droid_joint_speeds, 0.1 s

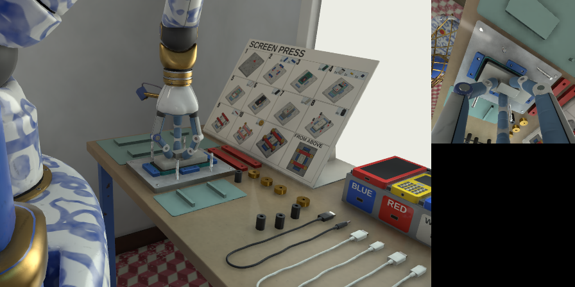R joints -86 -47 -126 118 -57 45 71, 315 -317 48, 1 -2 -100, 26 -97 2, 25, tips 0 -19 146, 18 11 147, -18 10 147. Torso joints 526. Base. Camera -441 -117 359, 88 -33 -35, -33 -94 6

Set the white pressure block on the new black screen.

[0.00, 0.00, 0.00, 0.00, 0.00, 0.00, 0.00, 0.80, 0.000, 0.000, 0.000, 0.000, 0.000, 0.000, 0.011, -0.006, -0.010, 0.000, 0.000, 0.000, 0.00]
